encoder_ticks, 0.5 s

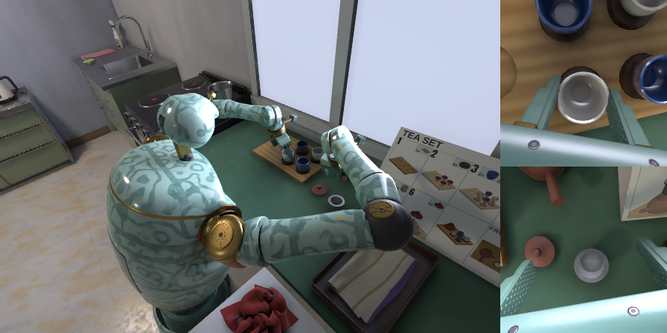R joints 135 49 -108 112 -115 86 -152, 583 -209 907, 35 6 -94, 17 -99 0, 110. L joints 111 30 -90 99 106 -92 76, 614 89 847, 31 -13 -94, -37 -93 1, 50. Torso joints 149. Base. Camera 13 -567 1519, 40 66 -64, 80 -59 -12
3580,2600,818,3322,738,3028,323,110,3312,2394,1025,3176,3250,998,2915,50,149,0,0,2048

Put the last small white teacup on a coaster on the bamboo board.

3580,2600,818,3321,738,3028,323,110,3304,2394,1024,3174,3239,1004,2912,44,149,0,0,2048
